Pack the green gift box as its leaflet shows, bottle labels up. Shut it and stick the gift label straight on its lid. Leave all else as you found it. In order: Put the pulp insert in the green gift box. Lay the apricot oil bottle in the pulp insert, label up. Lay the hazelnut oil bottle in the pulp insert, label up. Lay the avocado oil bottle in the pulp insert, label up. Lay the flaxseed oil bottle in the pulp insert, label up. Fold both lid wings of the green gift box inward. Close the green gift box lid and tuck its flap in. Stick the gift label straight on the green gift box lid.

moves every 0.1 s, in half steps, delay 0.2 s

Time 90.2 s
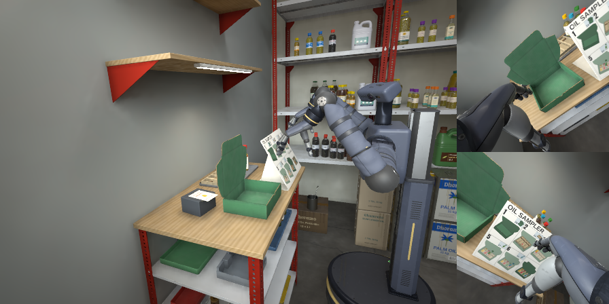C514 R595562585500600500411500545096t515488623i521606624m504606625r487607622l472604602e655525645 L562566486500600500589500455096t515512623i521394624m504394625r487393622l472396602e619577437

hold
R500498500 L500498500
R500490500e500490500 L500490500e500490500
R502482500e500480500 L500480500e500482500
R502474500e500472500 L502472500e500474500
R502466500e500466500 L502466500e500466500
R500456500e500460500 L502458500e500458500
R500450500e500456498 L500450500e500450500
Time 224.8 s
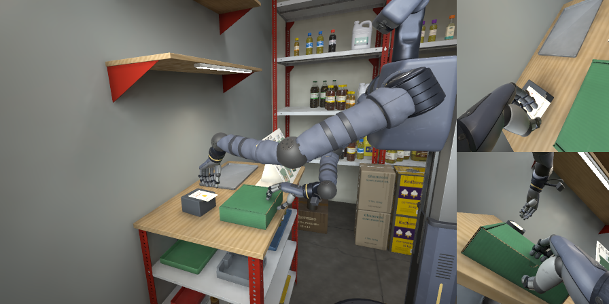C514 R542621492441576528431435533043t515517625i521576625m504576625r487577622l472579609e621579541 L478600499503600492562492422018t515470624i521437625m504436625r488436622l472434609e544549425

R484450514507498466500e469472520 L477480478508448516500
R473464520510494445500m500502501e456462520 L479482478512450521500
R465474528510488435500e453454522 L483488476516454526500
R464478535505482432500m500501500e454448525 L485490478521460533500
R464482543500472436500 L494496477526472537500
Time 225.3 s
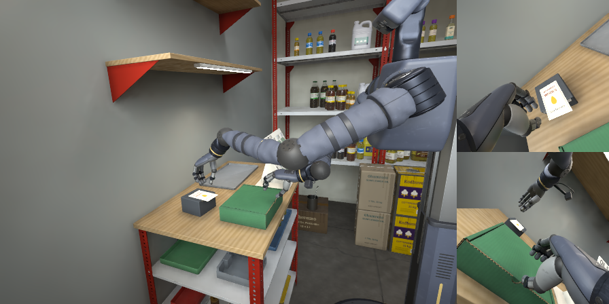C514 R539609495461587531417452529044t515517625i521576625m504576625r487577622l472579609e614573546 L471594494496600497592503462018t515470624i521437625m504436625r488436622l472434609e545550422

R466484547495464440500 L503500478530484542500
R468486552488458445500 L510510481529498545500
R469488554483452453500 L518518491527510545500
R473492559478446463500 L527528503521524546500
R476494564473440474500 L533536516514532544500e549544465
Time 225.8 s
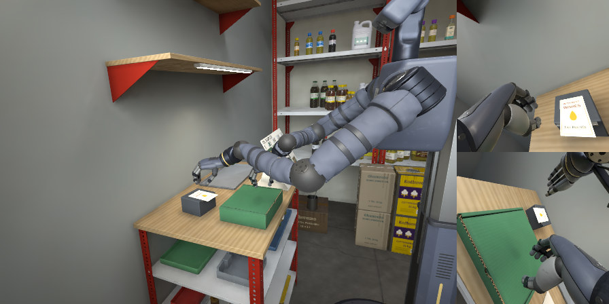C514 R531605507507596528400508501044t515517625i521576625m504577625r487577622l473579609e605558555 L468592489460590516590542488018t515470624i521437625m504436625r488436622l472434609e553563409

R482498566472438487500 L540542528504536539500
R484500568470436498500 L542546538493536532500
R489504568472438510500 L531544533492526524500
R491504563475444518500 L516540522495516517500
R496506548483458517500 L504534511499506509500
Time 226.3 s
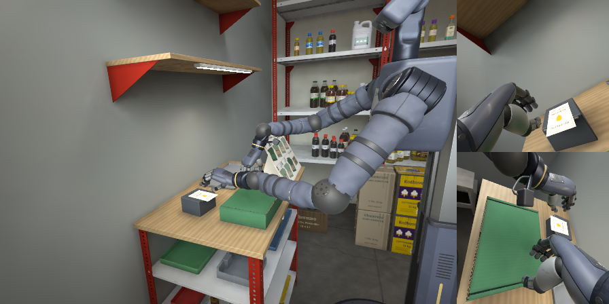C514 R524603523516598514420521444044t515517625i521576625m504577625r487577622l473579609e607549565 L476601495438568538562573471018t515470624i521437625m504436625r488436622l472434609e565575403

R498506529490474512500 L499526504502502506500
R500504513494488506500 L500516500
hold
hold
hold
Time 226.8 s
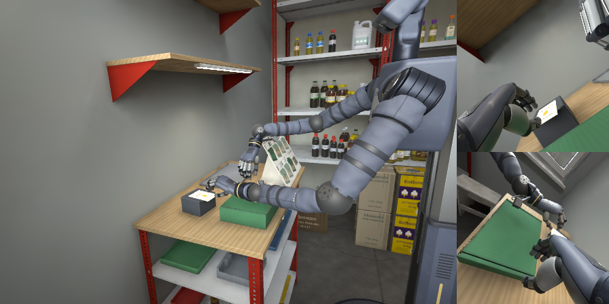C514 R522604533501600501441502419044t515517625i521576625m504577625r487577622l473579609e611551568 L478609499435563542553578465018t515470624i521437625m504436625r488436622l472434609e569578407

hold
hold
R501502497
R501502497500498500500
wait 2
Rt500505500i500497500m500496500r500496500l500496500 L498510501
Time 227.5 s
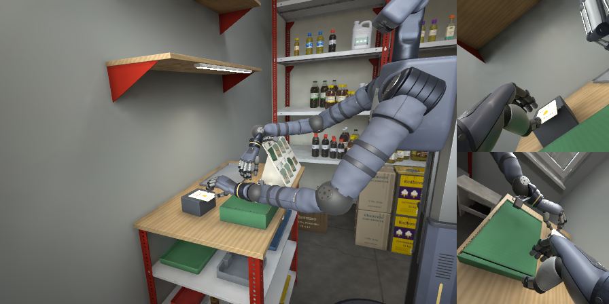C514 R522604533501600501442502419044t515517625i521576625m504577625r487577622l473579609e611551568 L478609499435563542553578466018t515470624i521437625m504436625r488436622l472434609e569578407

Ri500496500m500495500r500495500l500495500 L497522503
Rt500505500i500496500r500495500l500495500 L498526505
Rt500504500i500496500m500496500r500496500l500496500 L499524504
Rt500502499i500499500m500499500 L499520503
Rt501512497i500495499m500497499 L499514503
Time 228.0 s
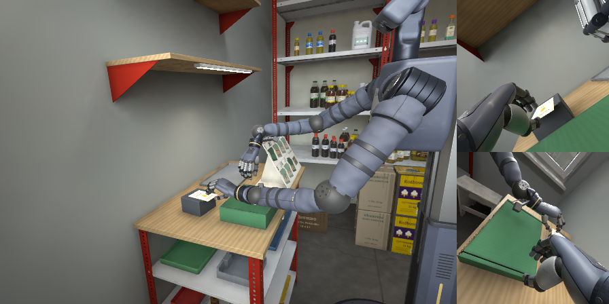C514 R522604533501600501442502418036t515522625i521573625m504572625r487572622l473574609e611551568 L478612499435563542553578466018t515470624i521437625m504436625r488436622l472434609e568578409

Rt500503499i500499500m500499500 L495508504
Rt500510498i500495499m500497499 L489504506
Rt499495502i500500501m500500501 L486498507
Rt500501500i500499500m500499500 L486498509
Rt500493502i500502501m500501501
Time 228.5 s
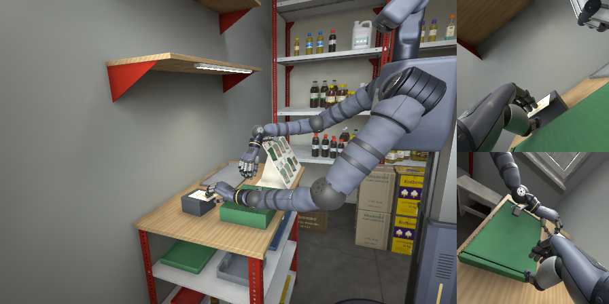C514 R522604533501600501442502418024t516529623i521569625m504569625r487570622l473572609e611551568 L476616500435563542553578466018t515470624i521437625m504436625r488436622l472434609e566576412

L498498501
hold
hold
hold
hold
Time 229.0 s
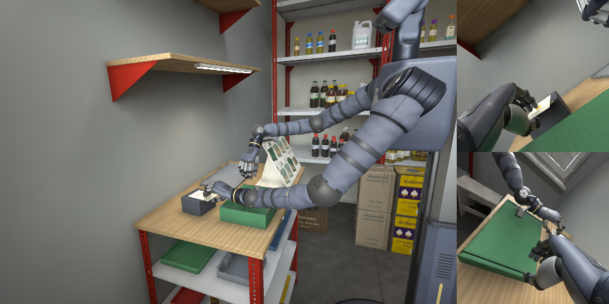C514 R522604533501600501442502418029t515525625i521569625m504569625r487570622l473572609e611551568 L474615501435563542553578466018t515470624i521437625m504436625r488436622l472434609e565575414

L501502502
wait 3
L500498500t500495500i500504500m500505500r500505500l500506500
hold
L500496500t500495500i500504500m500505500r500505500l500506500
Lt500495500i500505500m500505500r500505500l500506500
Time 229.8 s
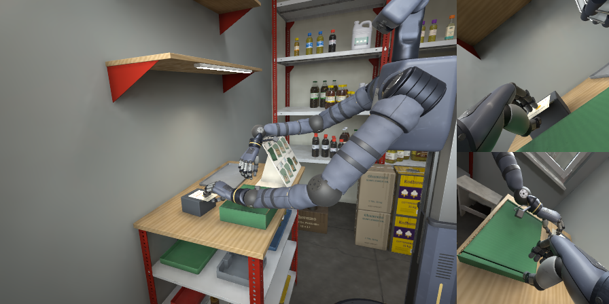C514 R522604533501600501442502418030t515525625i521569625m504569626r487570622l473572609e611551568 L474615501435563542553578466017t515469624i521437625m504437625r488437622l472435609e565575415

L500496500t500496500m500505500r500505500l500506500
Lt500496500i500505500m500505500r500505500l500506500
Lt500495500i500505500m500505500r500505500
Lt500495500i500505500m500500499
L498500501t500496499i500502499m500502499r500505500l501503500
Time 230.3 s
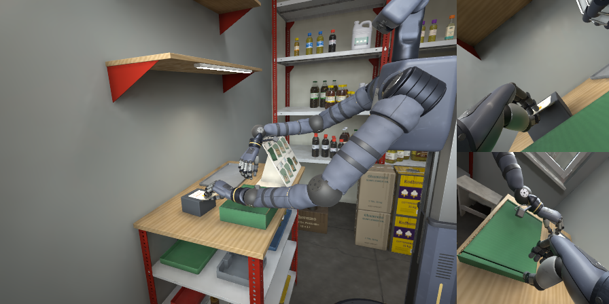C514 R522604533501600501442502418030t515525625i521569625m504569626r487570622l473572609e611551568 L474615502435563542553578466003t515462625i521444625m504445626r488445622l472445610e565575414

L498500501t501489496i500505498m501504498r500502499
L497492503t502484493i499508496m501505498r500503498
L497482503t502482493i499509496m500505498r501504498
L497476503i499510496m500506498r501504498l500501500
L497468503r501503499
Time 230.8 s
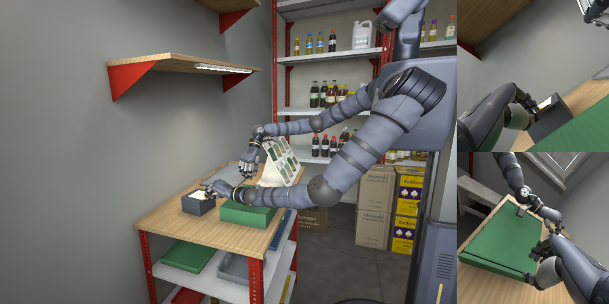C514 R522604533501600501442502418030t515525625i521569625m504569626r487570622l473572609e611551568 L474613502434563542553578466000t515460624i521446625m504446625r487448622l473449610e565575414

L496462501t502486495r500501500
L496456501503500501500t502487495
L502450499505500507500
L509446495509500512500
L514446491509506512500
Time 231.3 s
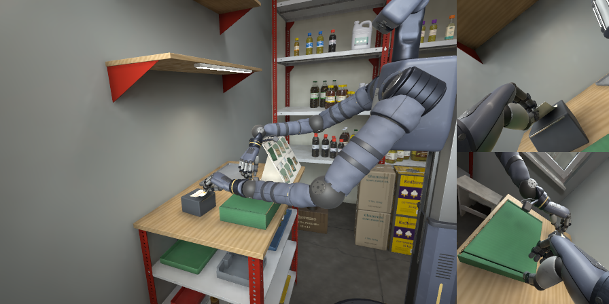C514 R522604533501600501442502418030t515525625i521569625m504569626r487570622l473572609e611551568 L473605502435563542553578466000t515457624i521447625m504447626r488451621l473450610e566576413

L518450491506514506500
L528458494503528497500
L539464496500538489500
L551468499498534488500
L562474501497520491500
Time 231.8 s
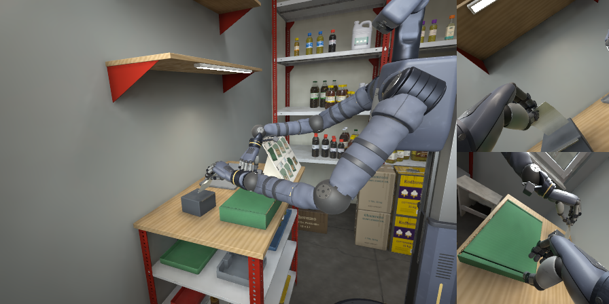C514 R522604533501600501442502418030t515525625i521569625m504569626r487570622l473572609e611551568 L478591501437556553545583465000t515458624i521447625m504447626r488451621l473450610e566575403

L586488503495496498500
L610504505493472505500
L628516502499458515500
L635518497506454523500
L623516492514460527500e599574532
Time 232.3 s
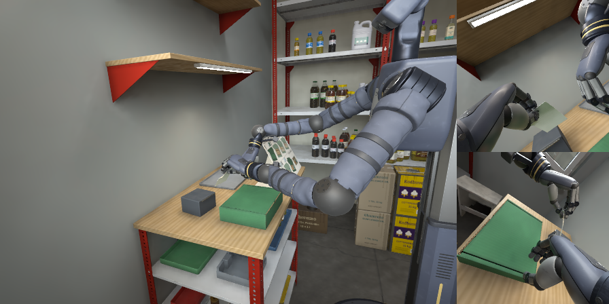C514 R522604533501600501442502418030t515525625i521569625m504569626r487570622l473572609e611551568 L498586502443561554546579460000t515458624i521447625m504447626r488451621l473450610e562569389

L600516489518472525500e577548525
L559528493514486516500
L521542499
L502544499
L502540499
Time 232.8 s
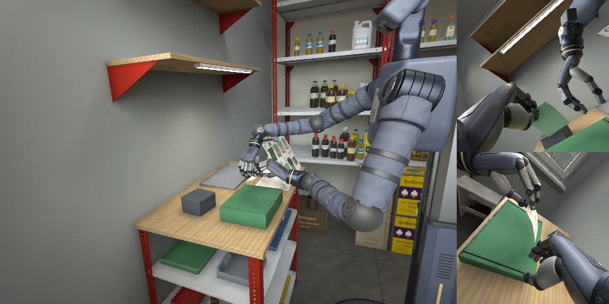C514 R522604533501600501442502419030t515525625i521569625m504569626r487570622l473572609e611551568 L526591500419543539539590481000t515458624i521447625m504447626r488451621l473450610e583584396

L508532497
L511526496
L509522495t502488495i499510496m500506497r500501500
L507520495
L506512498
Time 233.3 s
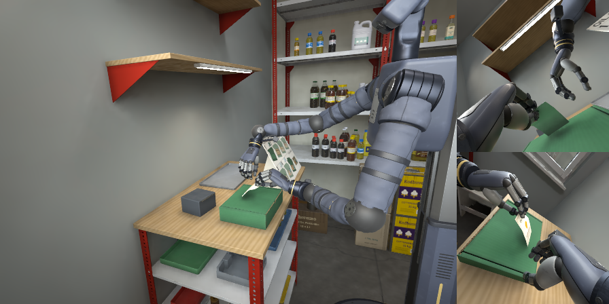C514 R522604533501600501442502418030t515525625i521569625m504569626r487570622l473572609e611551568 L528601499418542539538591482000t515458624i521447625m504447626r488451621l473450610e585586397

L502506499
hold
hold
R489502483 L501502502491500503500
R478504463 L501506504484498508500
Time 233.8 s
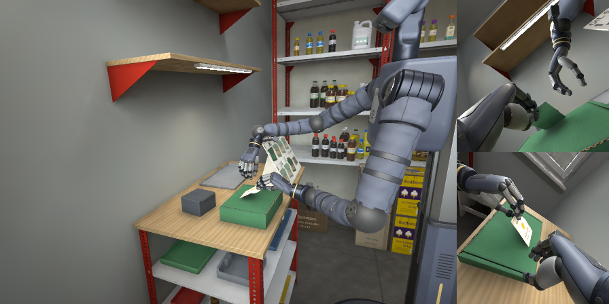C514 R522604533501600501442502418030t515525625i521569625m504569626r487570622l473572609e611551568 L529604499418542539538591482000t515458623i521447625m503448625r488452621l473450610e586586397

R468508441 L503510503487498505500
R461512427 L504514499491500499500
R457512422502502499500 L505516496494500494500
R458512426 L504518494495498493500
R474518439 L505518496497498492500
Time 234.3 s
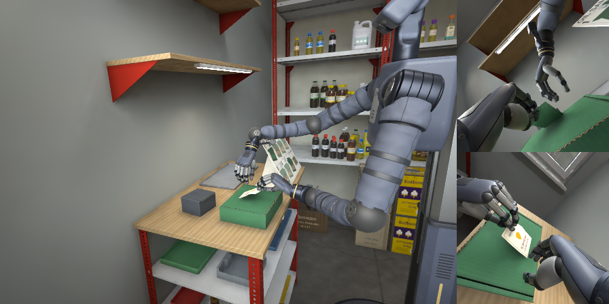C514 R516606522501600501442502418030t515524625i521569625m504569626r487570622l473572609e603552560 L529606499417544534536589473000t515458623i521447625m503448625r488452621l473450610e587586398

R491526458 L504518499497500492500
R503530478 L504516499497500492500
R509528490e504508499 L502516499495500493500
R508524497
R502518499 L500502500499500498500
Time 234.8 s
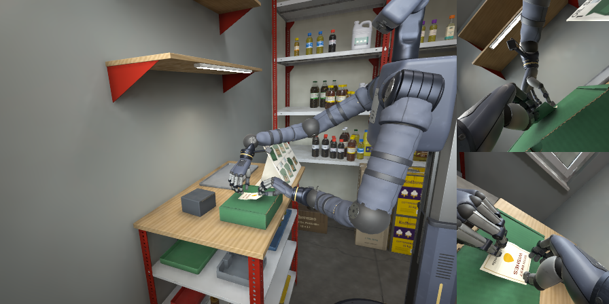C514 R510612507502600502441503419030t515524625i521569625m504569626r487570622l473572609e597553548 L530612498420551532542586471000t515458623i521447625m503448625r488452621l473450610e588587397

R500510500
hold
Lt501488496m501506497r500501500
L500500500
L500500500499498498500t501491497i499508497m501504498
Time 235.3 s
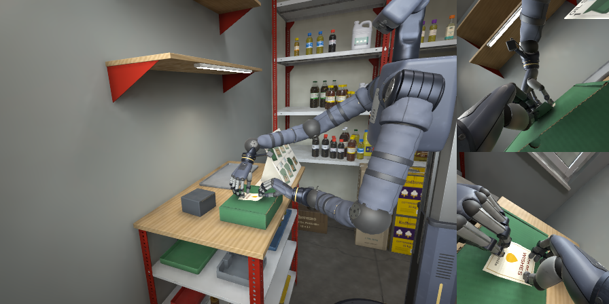C514 R511615507501600502441502419029t515524625i521568625m504569625r487570622l473572609e597554548 L530613498421553532544584470000t515458623i521447625m503448625r488452621l473450610e589587397

Ri500502500m500502500 L496498501494498489500t500497499i500502499m500501499
R501504504 L491494503490498478500t500501500i500499500m500499500r500499500l500499500e495498498
R499492509i500502501 L485492505483496466500t500502500i500498500m499498500r500497500l500497500e491496503
R498480518 L481490507478494457500t500503500i500497500m500497500r500496500l500496500e486496514
R513478546m500499500 L483490511476494451500t500505500i500496500m500495500r500495500l500495500e475494526
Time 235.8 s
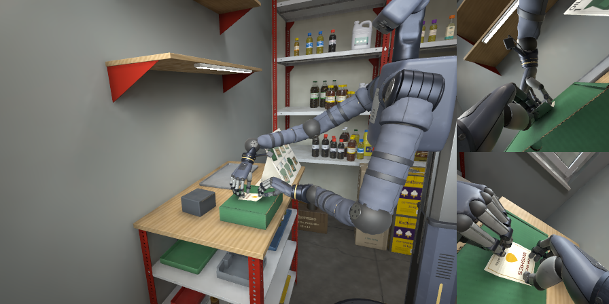C514 R511615507501600502441502419030t515524625i521569625m504570625r487570622l473572609e597554548 L530613498425560529551579467000t515459624i521446625m504447625r487453621l473450610e588587397

R534490577i500499499 L483492511476494445500t500515500i500488500m500489500r500481501l499483500e463490539
R544498591 L485498512476496439500t500519500i500487500m500488500r500485500l500486500e454484549
R541502583 L487504511476498434500t500519500m500489500
R526508554 L491508505479498437500t501513499r500494500l501493499
R512514528 L496510501481500443500t502508499r500496500
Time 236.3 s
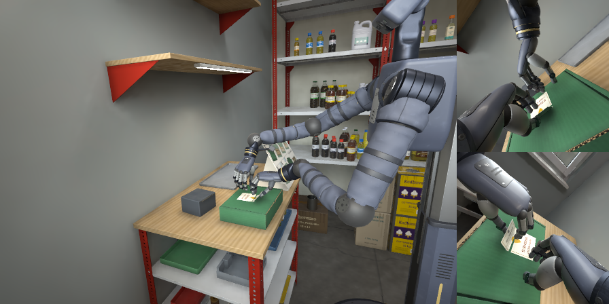C514 R517612522501600502441502419030t515524625i521569625m504569625r487570622l473572609e604553559 L526612499462592509582538458020t514472624i521436625m503437625r487436622l472435610e580585405

R505518509 L500510500486500450500t503504500l500496500
R503516503 L508508497489500459500t502501501m501501500r500501500l500501500
R503510501 L520504491494500479500t501487500i500504499m501503499r500499500l499500500
L532504484497500492500t501475496i500510498m501505498
Ri500500501 L536504481t502467491i500515496m500507498r500499500l500499500
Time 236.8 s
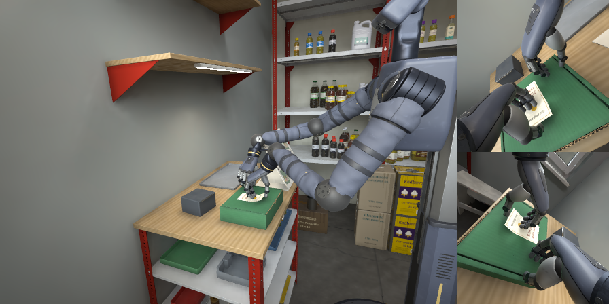C514 R520615530501600502441502419030t515524625i521569625m504569625r487570622l473572609e608555563 L527615499511599494589488456038t516484623i521431625m504431625r487431622l473428609e571580417

L534502483t502477493i500510497
L532500484t498514504i500491502m500495502
L525500487m500493502
hold
L495502504i500496501
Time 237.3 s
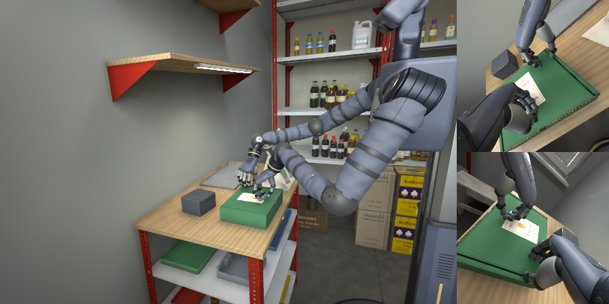C514 R520615530501600502441502419030t515524625i521569626m504569625r487570622l473572609e608555563 L536615495514599493589484456001t517456619i521441623m504437624r487430622l473428609e575582412

L477502513e483490512
L461502521i500496501
L453502523i500495501m500498501
L453502523i500494501
L453504522
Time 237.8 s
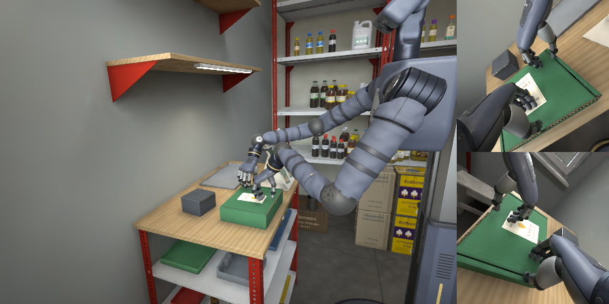C514 R520615530501600502441502419030t515524625i521569626m504569625r487570622l473572609e608555563 L533615496514599493589484457028t514476624i521434625m504432625r487430622l473428609e573581414

L453504522i500494501
L453504522m499498500
Ri500500499 L453504523i501494501
L459504521i501494501
L466506517i501494501
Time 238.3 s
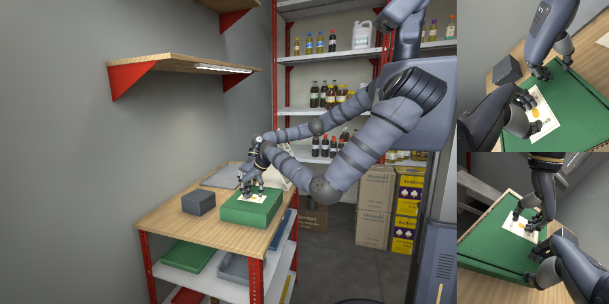C514 R520615530501600502441502419030t515524625i521569626m504569625r487570622l473572609e608555563 L521615502514599493589484456029t514476624i521432625m504431625r487430622l473428609e568576422

Ri500499500 L478506510
Li500493502m501500501
Rt499499499
hold
R500502500t500496500i501503501m500504501r500504500l500504500 L499504498t501504500i500488501m500496500r500496500l500496500
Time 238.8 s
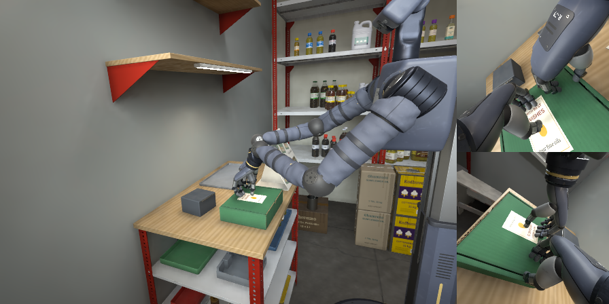C514 R521615530501600502441502419029t515525625i521569625m504569625r487570622l473572609e608555563 L514615506514599493589484456030t514476624i521432625m504430625r487430622l473428609e565573427

R500486500t500488500i501513500m500513500r500512500l500511500 L499490498t501512500i500478499m500486499r500488500l500487500
R503468503t500486500i501519500m500512500r500512500l500512500 L501472496t500514500i499474498m500485499r500488500l500485500
R512448515t500489500i500513500m500511500r500511500 L505454485501506502500t500511500i499486498m500490500r500489500
R527436526i499504500l500504500 L516440469502512506500i500501500l500496500
R540426541m500503500l500503500 L528434447505520507500i500508501e491504433
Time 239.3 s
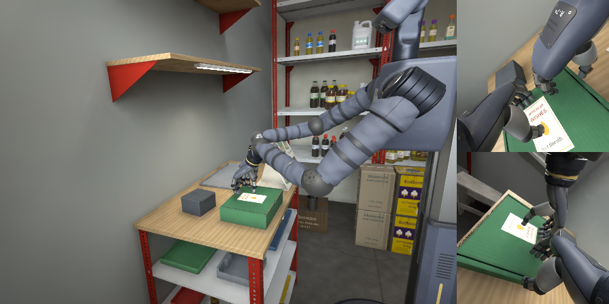C514 R521611531501600502441502419054t515513624i522584625m504581625r487581622l473583609e609554564 L514610505514599493588484456059t515487624i521409625m504417625r487419622l472415609e564573426

R550428550 L535432432506526506500e492502414
R541444543 L536434425505528509500
R527464528 L536436429505528509500
R514484514 L527452445504522505500
L517468464503514501500
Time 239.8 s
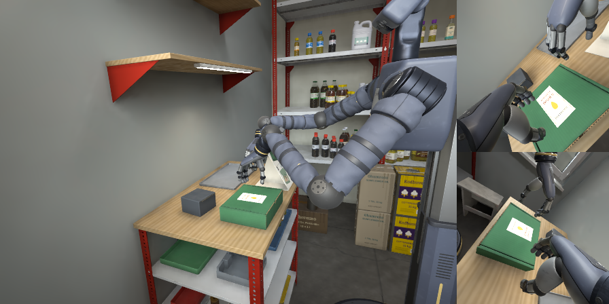C514 R531594541501600502441502419060t515509624i521585625m504584625r487585622l473587609e619548577 L522593490504600496578494438060t515491624i521415625m504416626r487415622l472413609e563573408

L508486482
L502496495500502500500
R500500500
hold
hold
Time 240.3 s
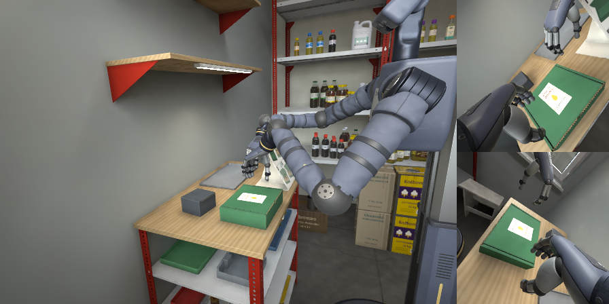C514 R532593543501600502441502419060t515509624i521585625m504584625r487585622l473587609e621547578 L525587483502600498572497431060t515491624i521415625m504416626r487415622l472413609e563572398

hold
R493512492t500509500i500492500m500492500r500492500l500492500 L492512514499494498500t500492500i500508500m500509500r500508500l500508500
R484524485t500513500i500488500m500488500r500488500l500488500 L483528530496488495500t500488500i500512500m500512500r500512500l500512500
R475540473t500512500i500488500m500488500r500488500l500489500 L472550553495478493500t500488500i500512500m500512500r500512500l500511500
R469552467t500502500i500499500m500499500r500494500l500495500 L461566569495470491500t500491500i500505500m500506500r500505500l500503500
R465558462t501512498i500494499m500497499r500495500l500496500 L457572575494466489500t500497500i500505500m500504500r500504500l500504500
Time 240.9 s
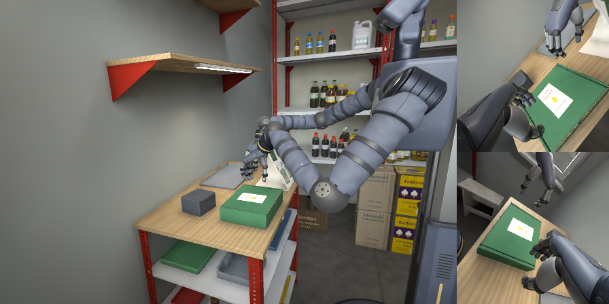C514 R530596540501600502441502419042t515518624i521576626m504576625r487576622l473577609e619548576 L523591487505600496576494436043t515483625i521424625m504425626r487424622l472423609e563573402

R465556464t500503500i500496500m500496500r500497500e467514461 L460572572493468492500t500497500
R474548469501500502500m500495500e473512467 L472566553496476495500t500498499m500502499
R481538477t500508498i500495499m500497499e482512473 L483556530499486498500t501490498i500506499m500504499r500501500
R490528484t500499500i500499500m500499500e489510481 L493544511500492500500t500499500i501500500m500501500
R495520493i500501500 L501530502m500499500
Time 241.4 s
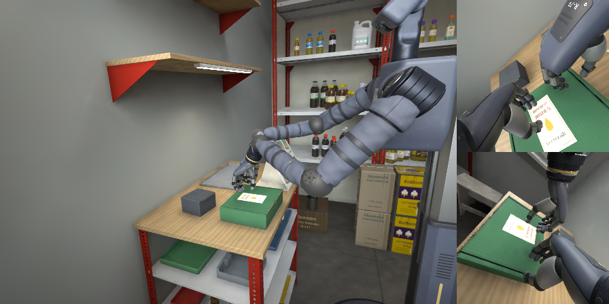C514 R522611531502600502441502419029t515525624i521569625m504570625r487570622l473572609e610553566 L513610504515599493589484458030t515476624i521431625m504431625r487430622l472428609e563572424

R499518498 L511518494
R500516500 L522508490i500499500
R501510502 L531508486t500501500
L534508483
L534506481
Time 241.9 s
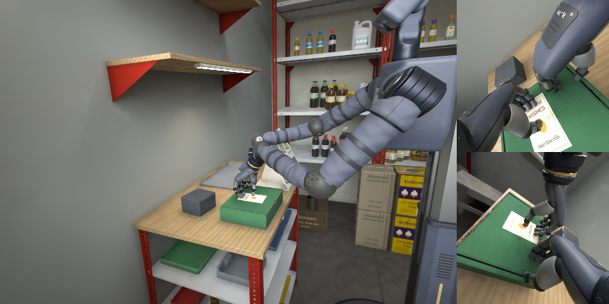C514 R521615529501600502442502419029t515525624i521569625m504569625r487570622l473572609e609555563 L516615504514599495590485460030t515475624i521430625m504430625r487430622l472428609e566574425

Rm500501500 L532506484
L532506484i499500500
L534506483
L534506483
L534506483
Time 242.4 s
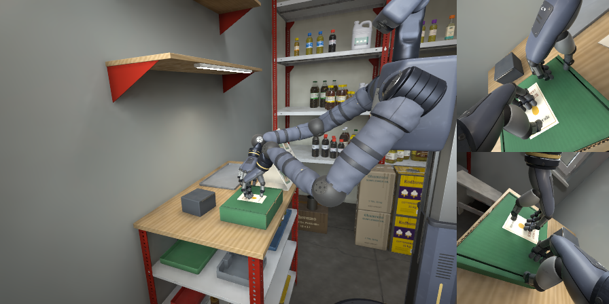C514 R521615529501600502441502419029t515525624i521569625m504569625r487570622l473572609e609555563 L524615500514599495590485460030t515476624i521430625m504430625r487430622l472428609e570578420

Ri500501501 L532506482e509510478
L532506482i501501500
L531506485
R501502502 L527502486i501501501
R501488502 L518492491i500501501
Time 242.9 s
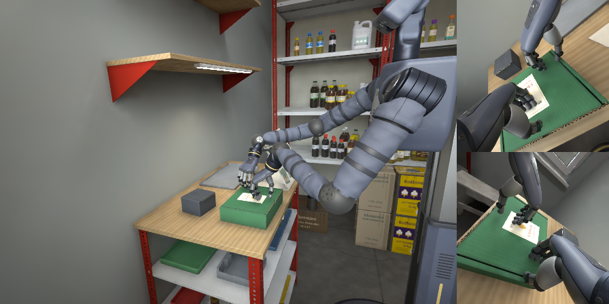C514 R521615529501600502441502419029t515525624i521569625m504570625r487570622l473572609e609555563 L533615496514599495590485460030t515476624i521430625m504430625r487430622l472428609e574581414

R504468505 L507476495501502502500
R512448515 L498456494502504506500
R525436527i500500499 L491444488502508506500i500500499
R539428543 L479434478502520506500
R549428552 L468428465505530507500
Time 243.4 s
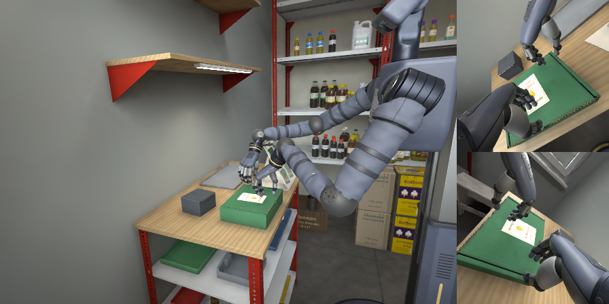C514 R522607532501600502441502419030t515525624i521570626m504570625r487570622l473572609e610553566 L535608494512599495590488458030t515476624i521431626m504430625r487430622l472428609e574582412

R542444544 L463428458505534507500
R527464528e525478529 L464432460505534507500
R513482512 L472448470504526505500
L481466482503516503500
L490484491501508502500
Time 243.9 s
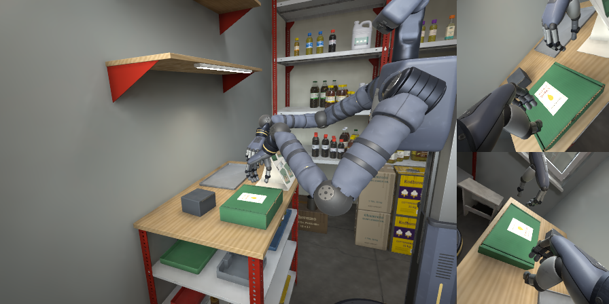C514 R532593542501600502441502419030t515525624i521570625m504570625r487570622l473572609e620547578 L527590485503600497575495435030t515476624i521431625m504430625r487430622l472428609e565575401

hold
R501500502
hold
hold
hold
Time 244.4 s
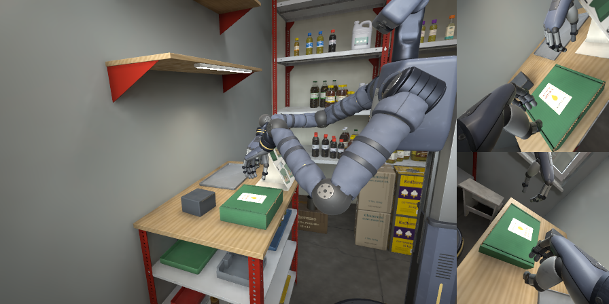C514 R532593543501600502441502419030t515525624i521570625m504570625r487570622l473572609e621546579 L525587483502600497572496431030t515476624i521431625m504430625r487430622l472428609e563573398

hold
hold
hold
hold
hold
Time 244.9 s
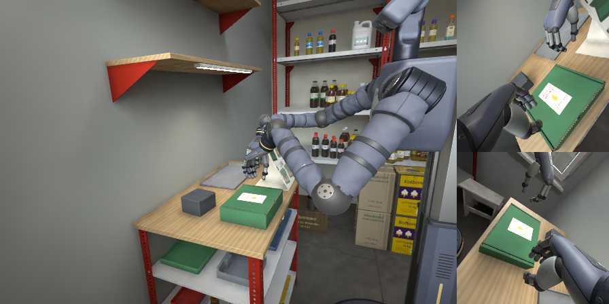C514 R532593543501600502441502419030t515525624i521570625m504570625r487570622l473572609e621546579 L525587483502600497572496431030t515476624i521431625m504430625r487430622l472428609e563573398

hold
